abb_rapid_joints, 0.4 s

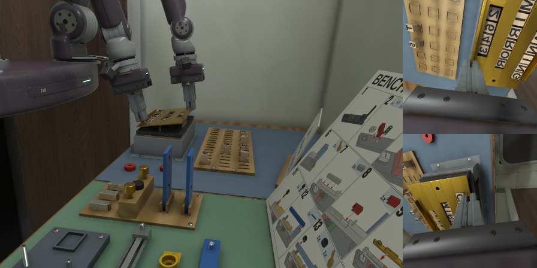R joints -61 15 42 99 -42 21 11, 284 108 93, 28 1 -96, -96 0 -28, 4. L joints 6 15 30 114 4 12 80, 401 226 108, 15 0 -99, -99 0 -15, 4. Torso joints 708. Base. Camera 537 -627 292, -11 95 -30, 99 13 5
T_ROB_R: MoveAbsJ [-61.3,14.5,42.1,99.2,-42.4,20.7,10.9], vmax, fine, tool0;
T_ROB_R: g_MoveTo 4.2;
T_ROB_L: MoveAbsJ [6.5,15.0,30.3,113.7,3.8,12.3,79.7], vmax, fine, tool0;
T_ROB_L: g_MoveTo 3.8;
Set_torso [708.0];
Set_base [0.0,0.0,0.0];

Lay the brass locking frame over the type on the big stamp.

T_ROB_R: MoveAbsJ [-60.2,16.0,39.0,101.0,-37.4,20.0,5.1], vmax, fine, tool0;
T_ROB_R: g_MoveTo 0.2;
T_ROB_L: MoveAbsJ [6.1,16.7,29.3,112.3,1.3,15.1,82.5], vmax, fine, tool0;
T_ROB_L: g_MoveTo 0.0;
Set_base [0.1,0.0,0.0];
